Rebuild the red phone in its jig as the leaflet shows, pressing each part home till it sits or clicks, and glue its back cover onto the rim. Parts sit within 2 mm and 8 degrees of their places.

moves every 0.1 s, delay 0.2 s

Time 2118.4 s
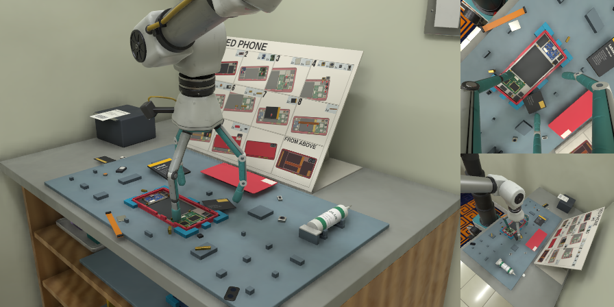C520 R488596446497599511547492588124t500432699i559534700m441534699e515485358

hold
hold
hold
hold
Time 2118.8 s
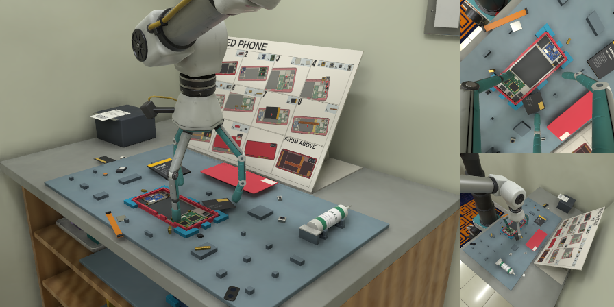C520 R487596446496599510545493589124t500432699i559534700m441534699e515484359

hold
hold
hold
hold
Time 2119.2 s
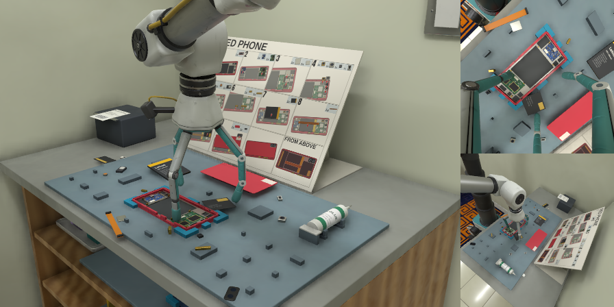C520 R487596446496599510545493589124t500431699i559534700m441534699e515484359

hold
hold
hold
hold
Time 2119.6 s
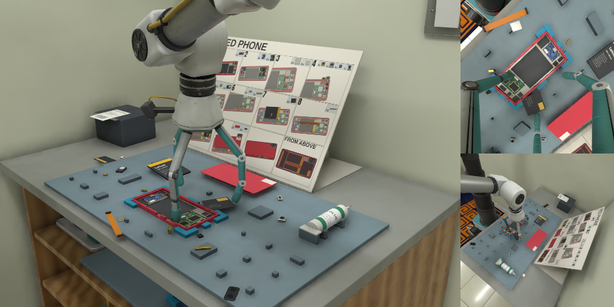C520 R487596446496599510545493589124t500431699i559534700m441534699e515484359

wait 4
Rt500501501
hold
R499504499
R500499498502503498500
R501495497502506498500
R501494497
hold
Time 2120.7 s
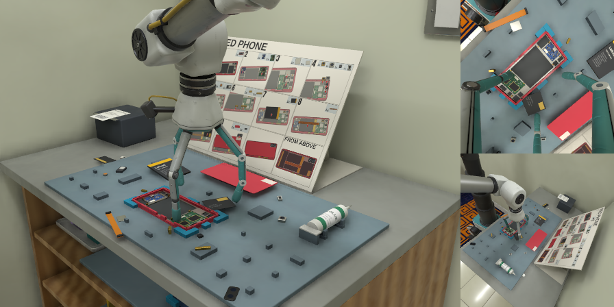C520 R488595446496599510547493588124t500432700i559534700m441534699e515484359

Rt500499499
hold
R498505500
R499509499
R499509499500500501500
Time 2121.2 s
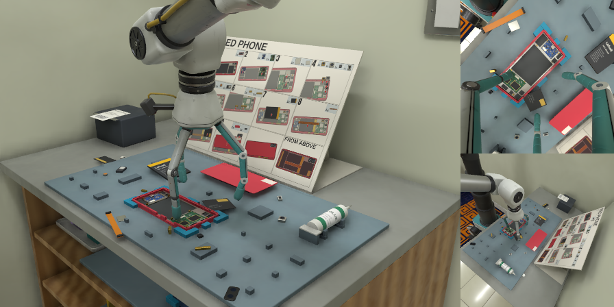C520 R488594445498599512550491586124t500432699i559534700m441534699e515484356

hold
hold
hold
Rt500500501
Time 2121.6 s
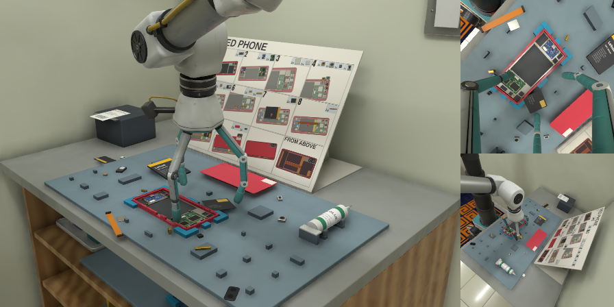C520 R488596445497599512550492586124t500431699i559534700m441534699e515484357

R497504500500499499500
R496505501501496499500
R495505501501495499500
R496505500501496499500
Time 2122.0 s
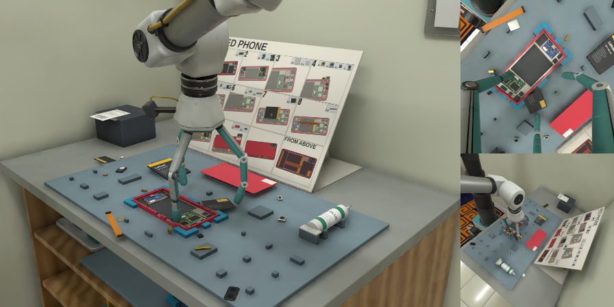C520 R488596445496599511550492586124t500431700i559534700m441534699e515484357

hold
hold
hold
R498505499502500499500
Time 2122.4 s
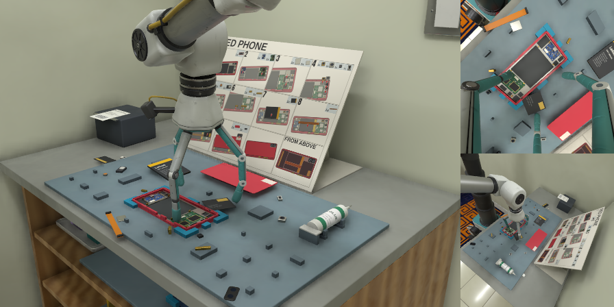C520 R488596446496599510546493589124t500431700i559534700m441534699e515484359

hold
Rt500501501
hold
Rt500501500
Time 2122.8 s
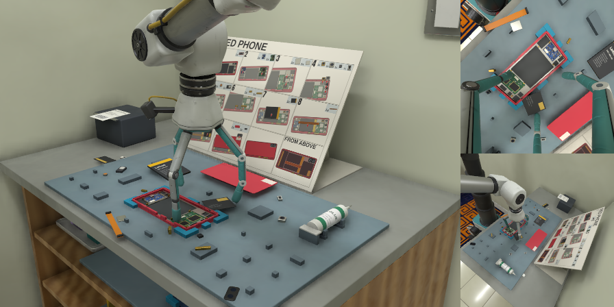C520 R488596446496599510545493589124t500431700i559534700m441534699e515484359

hold
hold
hold
hold
Rt500501501
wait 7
R499502498502502499500
R500496497503505498500
R501493497503506498500
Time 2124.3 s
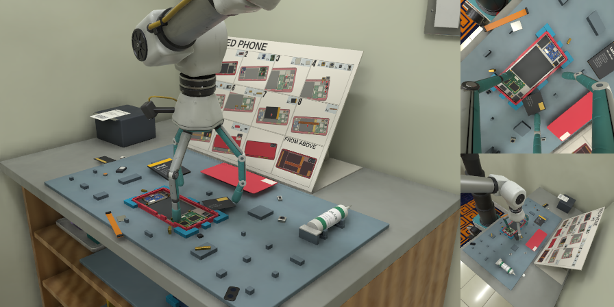C520 R487596446496599510545493589124t500432699i559534700m441534699e515484359

hold
Rt500499500
hold
R498503500500500500500
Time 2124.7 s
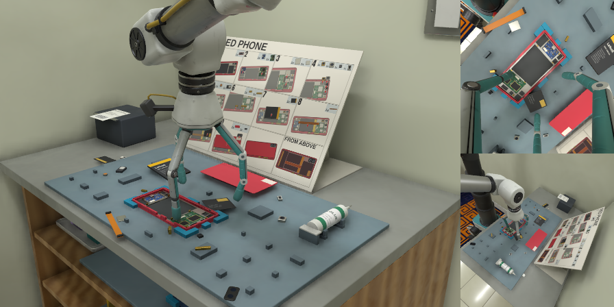C520 R488594445498599512550491586123t500432700i559534700m441534699e515484356

R499507500
R498510500499499501500
R496509501499496501500
R496507501500494500500
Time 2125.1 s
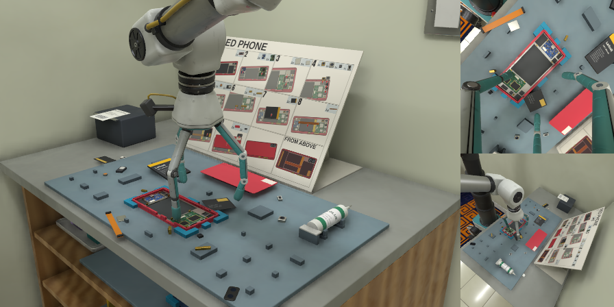C520 R488595445498599512550491586124t500432700i559534700m441534699e515484356

R496506501
R497505500501498499500
R498505499
hold
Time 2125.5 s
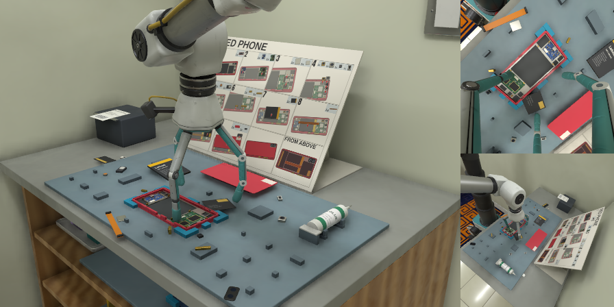C520 R488596446496599510546492589124t500431700i559534700m441534699e515485358

hold
hold
hold
Rt500501500
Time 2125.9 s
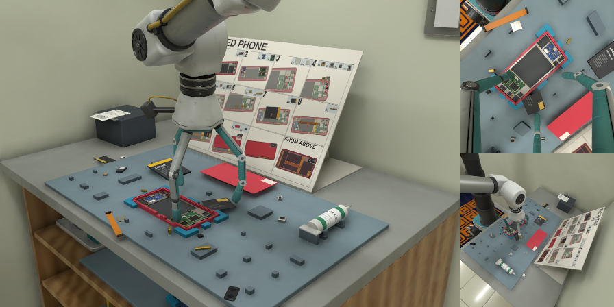C520 R488596446496599510545493589124t500431700i559534700m441534699e515485359

hold
hold
hold
hold
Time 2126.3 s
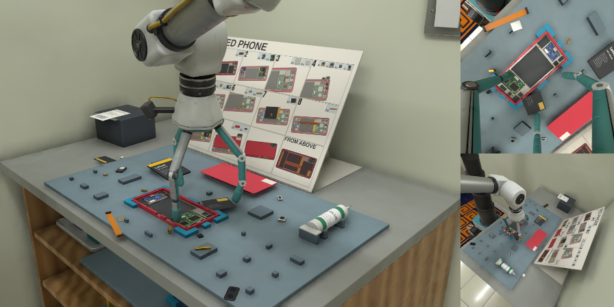C520 R487596446496599510545493589124t500432699i559534700m441534699e515485359

hold
hold
Rt500500501
hold
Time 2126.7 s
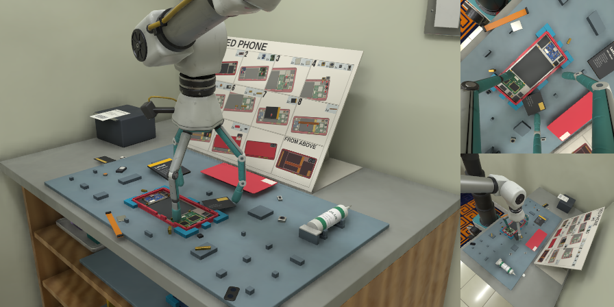C520 R488596446496599510545493589124t500432700i559534700m441534699e515485358

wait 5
R499502498502502499500
R500496497502505498500
R501494497503506498500
R500494498t500499500
hold
hold
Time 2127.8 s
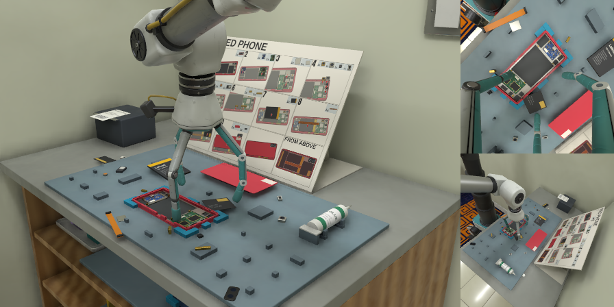C520 R488595445497599511549492587124t500432700i559534700m441534699e515485357

hold
hold
hold
hold
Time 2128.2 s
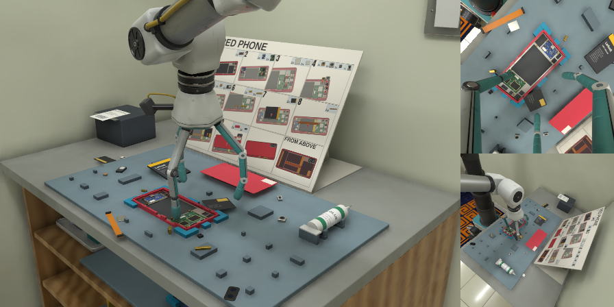C520 R488594445498599512550490586124t500431700i559534700m441534699e515484356

R499501500
R499505500499500500500e501498505
R499509500499500501500
R497510501499497501500
R496507501500494500500
R496506501
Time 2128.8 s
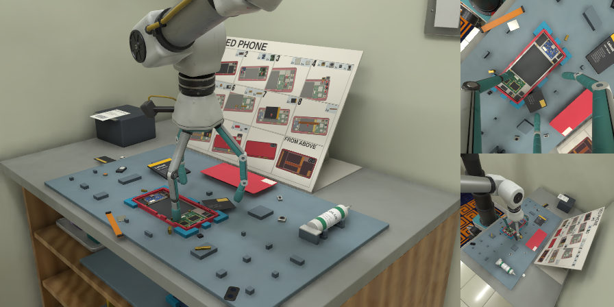C520 R488595445498599512550491586124t500431700i559534700m441534699e515484357

Rt500501500
hold
hold
R499505498501500499500
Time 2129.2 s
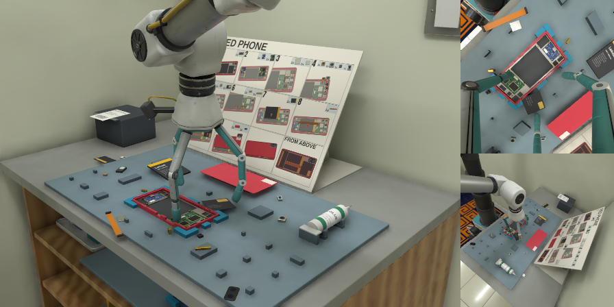C520 R488596446496599510546492589124t500431699i559534700m441534699e515484358

hold
hold
hold
Rt500501501
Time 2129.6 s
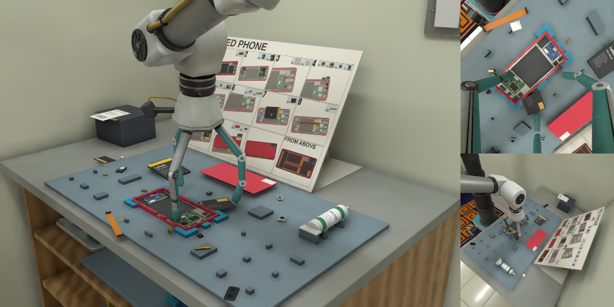C520 R487596446496599510546493589124t500431699i559534700m441534699e515484359

hold
hold
hold
hold
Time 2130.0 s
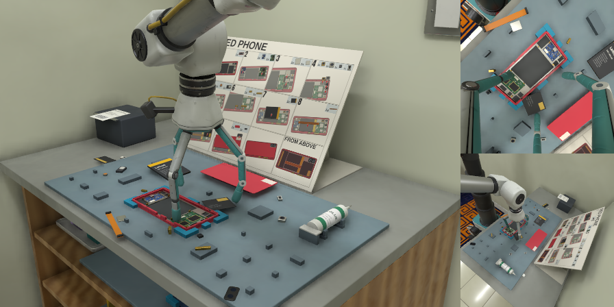C520 R487596446496599510546493589124t500432699i559534700m441534699e515484359

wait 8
R499504499502500499500
R500499498502503499500
R501494497503505498500
R501494497503505498500
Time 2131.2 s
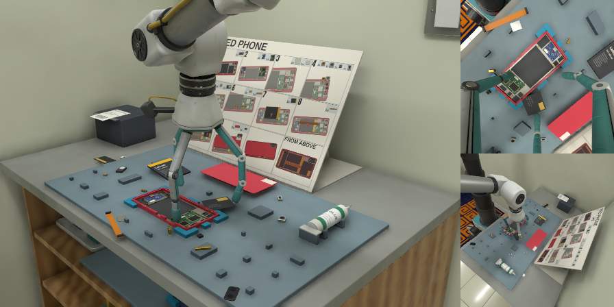C520 R487596446496599510546493589124t500432699i559534700m441534699e515484359

hold
R499498499t500499500
R498500500
R498504500499500500500
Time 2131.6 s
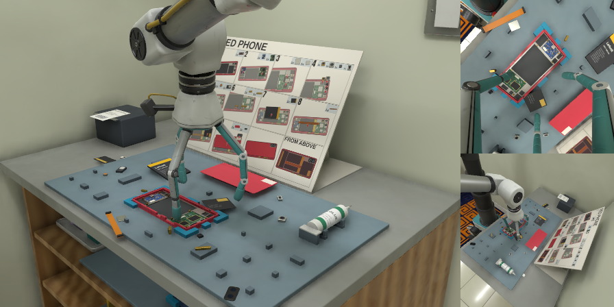C520 R488594445498599512550491586123t500432700i559534700m441534699e515484356

R498509500
R497510501499497501500
R496508501500495501500
R496506501500495500500
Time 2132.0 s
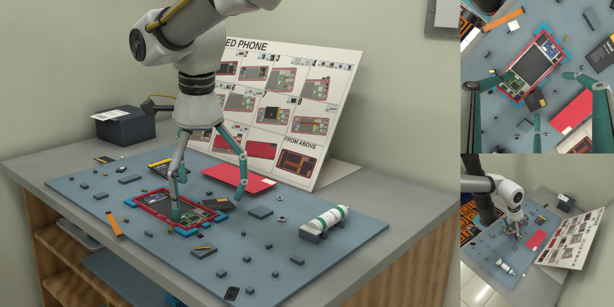C520 R488595445498599512550491586124t500432700i559534700m441534699e515484357

Rt500501500
hold
hold
hold
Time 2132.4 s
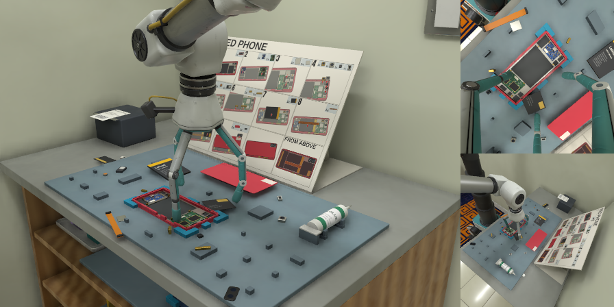C520 R488596446496599510546493589124t500431699i559534700m441534699e515484359

hold
hold
hold
hold
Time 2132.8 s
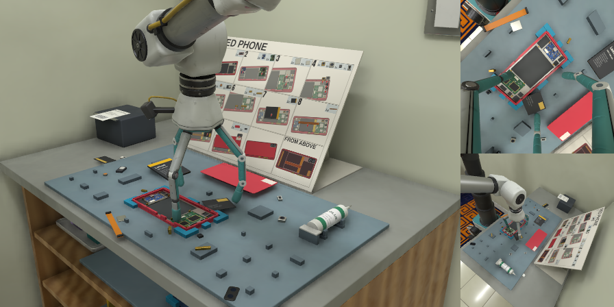C520 R488596446496599510546493589124t500432699i559534700m441534699e515484359

hold
hold
hold
hold
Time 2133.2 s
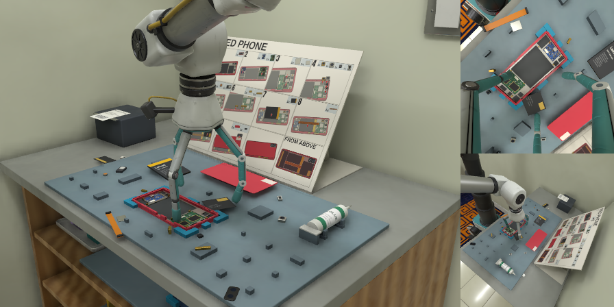C520 R488596446496599510546493589124t500432699i559534700m441534699e515484359

hold
hold
Rt500500501
hold
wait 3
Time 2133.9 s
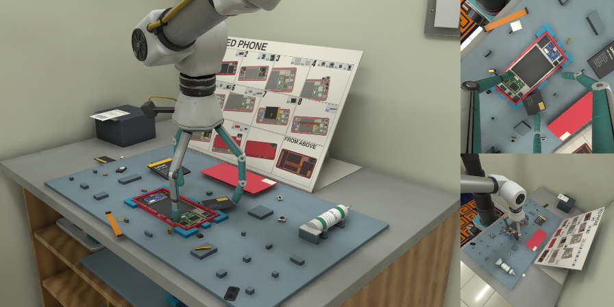C520 R488596446496599509546493589124t500431700i559534700m441534699e515484359

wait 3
R500499498503503499500
R501494497503505498500
R501494497503505498500
R500495498
hold
R498500500500501500500
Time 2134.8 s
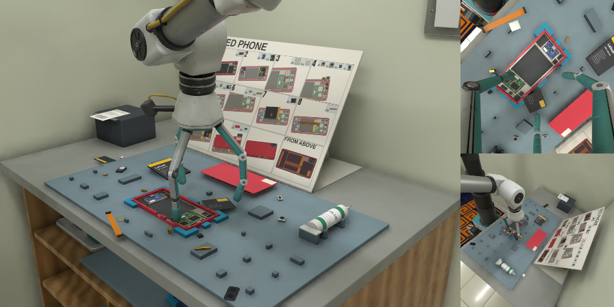C520 R488594445498599511549491587124t500432700i559534700m441534699e515484357

R498505500t500500499
R498509500499500501500
R497510501500497501500
R496507501500494500500
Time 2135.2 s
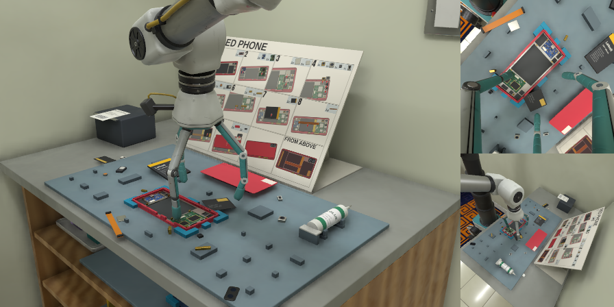C520 R488594445498599512550491586124t500432700i559534700m441534699e515484356

R496505501
R497505500e500499506
Rt500500501
Rt500501501
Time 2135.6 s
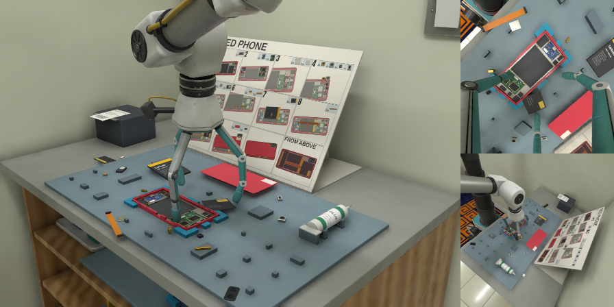C520 R488596446497599511546492588124t500431699i559534700m441534699e515485358

hold
Rt500501501
hold
hold
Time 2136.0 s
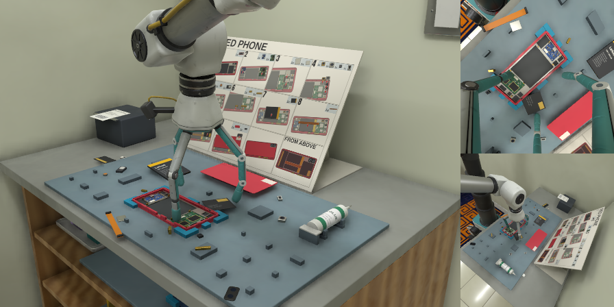C520 R488596446496599510546493589124t500431699i559534700m441534699e515484359

Rt500501501
hold
hold
hold
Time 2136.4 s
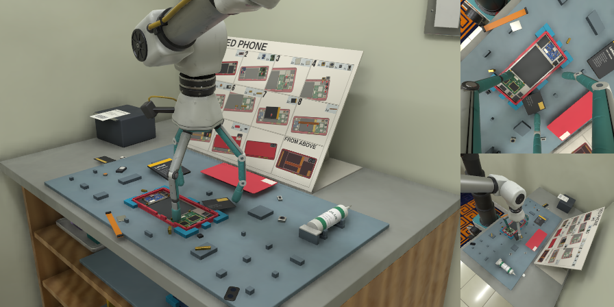C520 R488596446496599510546493589124t500431700i559534700m441534699e515484359

hold
hold
hold
hold
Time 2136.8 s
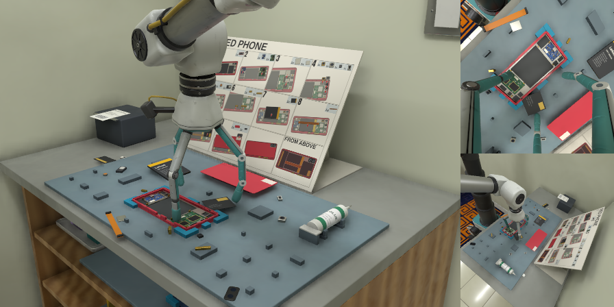C520 R488596446496599510546493589124t500431700i559534700m441534699e515484359

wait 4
Rt500502500
R499504498
R500499498502503499500
R501494497502505498500
R501494497502505498500
Rt500499500
R499498499
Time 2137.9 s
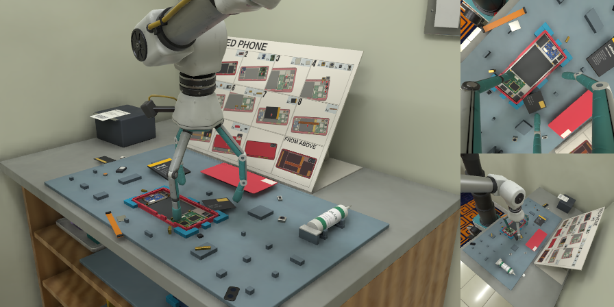C520 R488595445497599511549492587123t500433700i559534700m441534699e515484358

R498500500
R498504500t500499500
R498509500500500501500
R497510501500497501500
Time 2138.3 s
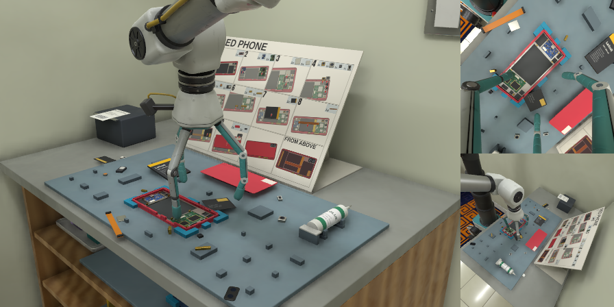C520 R488594445498599512550491586123t500432700i559534700m441534699e515484356

R496508502500495501500
R496506501500495500500
hold
R498505499501499499500
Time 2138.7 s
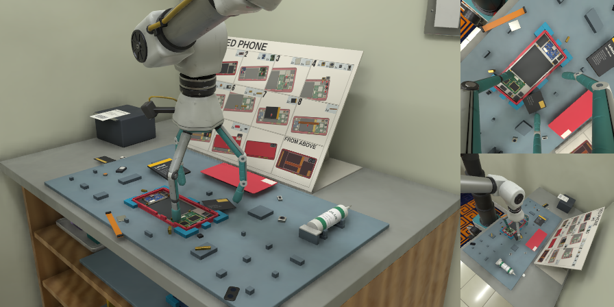C520 R488596446496599511547492588124t500431699i559534700m441534699e515484358

hold
Rt500501501
hold
hold
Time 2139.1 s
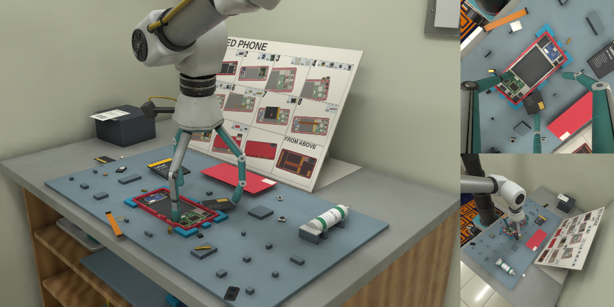C520 R488596446496599510546493589124t500431699i559534700m441534699e515484359

hold
hold
Rt500501500
hold
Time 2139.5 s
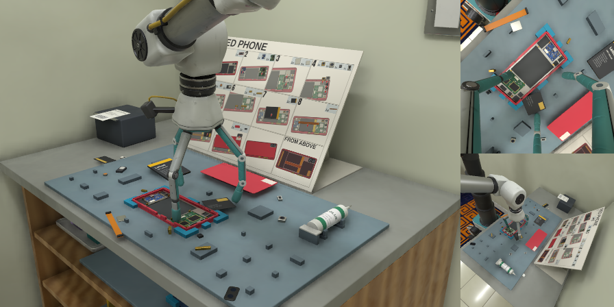C520 R487596446496599510546493589124t500431700i559534700m441534699e515484359

hold
hold
hold
hold
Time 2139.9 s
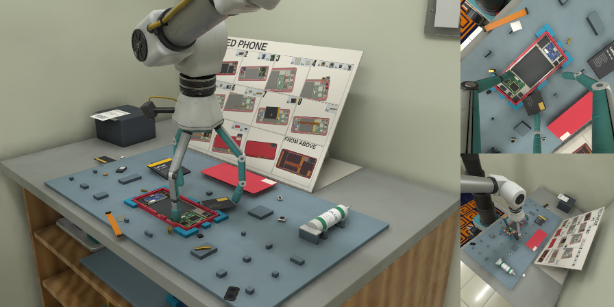C520 R487596446496599510546493589124t500431699i559534700m441534699e515484359

hold
Rt500501501
hold
hold
Rt500502501
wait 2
R499504499
R500499498502503498500
R501495497502505498500
R501494497502505498500
R500495498t500499500
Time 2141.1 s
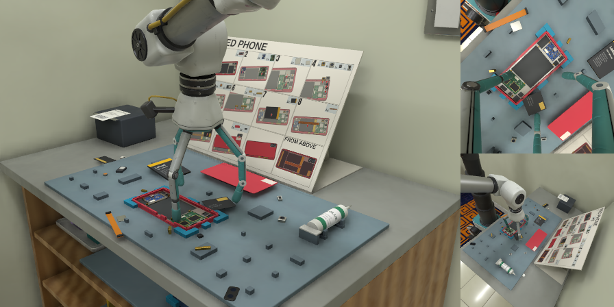C520 R488595445497599510547493588123t500432700i559534700m441534699e515484359

hold
Rt500499499
R499505500t500499499
R498509500500500501500
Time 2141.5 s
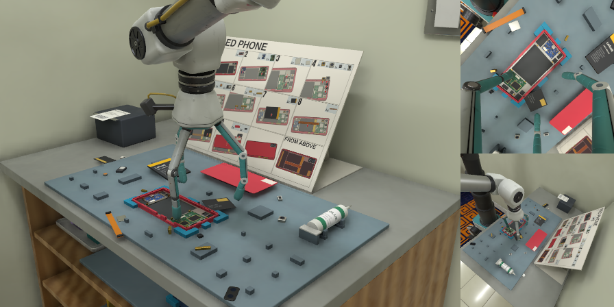C520 R488594445498599512550491586123t500432700i559534700m441534699e515484356

R497510501500497501500
R496507502500495500500
R496506501500495500500
R497505500t500501501
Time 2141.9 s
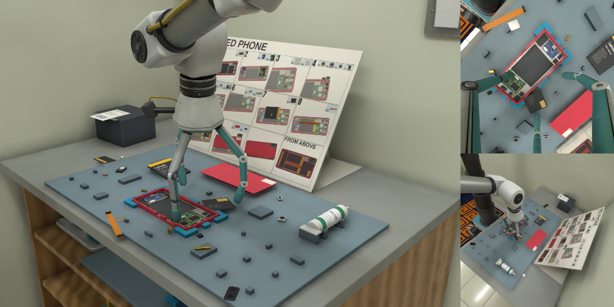C520 R488596445497599511549492587124t500431699i559534700m441534699e515485357

hold
hold
Rt500501501
hold
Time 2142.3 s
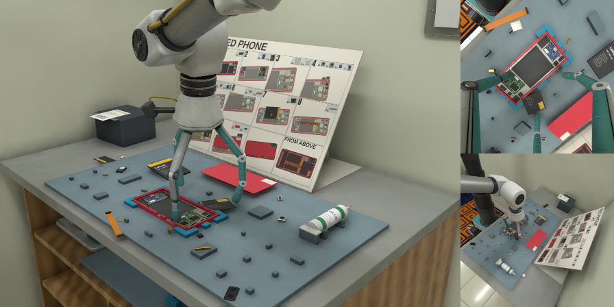C520 R488596446496599510545493589124t500431699i559534700m441534699e515484358

hold
hold
Rt500502501
hold
